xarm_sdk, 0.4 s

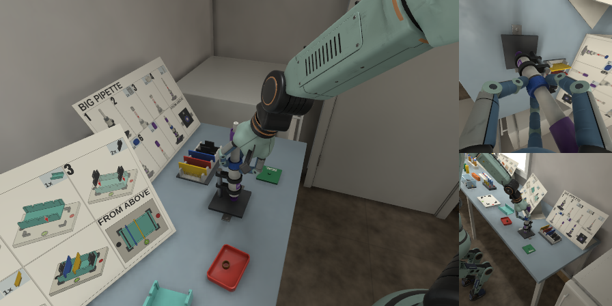R 367 -266 152, 40 -21 -89, 78 -43 45, 33, tips 0 -22 146, 24 13 147, -22 11 146. Camera 246 235 574, 22 -77 -61, -96 -28 1
arm.set_servo_cartesian([367.4, -265.7, 152.1, 153.0, -0.3, 61.2])
arm.set_gripper_position(196)
arm.move_thumb(0.0, -21.5, 146.0)
arm.move_index(23.8, 13.2, 146.8)
arm.move_middle(-21.8, 10.9, 145.9)

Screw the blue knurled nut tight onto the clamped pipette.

arm.set_servo_cartesian([371.0, -263.8, 152.0, 153.0, 0.2, 37.9])
arm.set_gripper_position(107)
arm.move_thumb(0.0, -6.9, 139.6)
arm.move_index(0.2, 2.8, 136.3)
arm.move_middle(-2.0, 2.5, 136.6)
